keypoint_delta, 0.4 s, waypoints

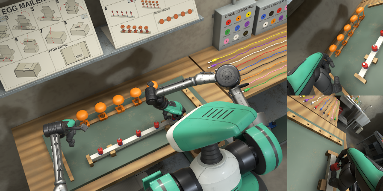R 38 1244 1059, -1 100 -1, 98 1 21, 13, tips 17 28 106, 18 66 107, 7 45 62, -10 43 56, -22 42 51. L -391 1125 876, 0 100 0, 3 0 -100, 17, tips 17 -25 106, 17 -70 108, 6 -44 74, -10 -40 66, -21 -39 59. Base. Camera 1306, -6 71 70, 100 9 0

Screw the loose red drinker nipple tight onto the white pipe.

R500497500499499492503499506t500498500i500502501m500498509r500497505l501498506 L500500500t500500500i500500500m500500500r500500499l500500500 B500500500
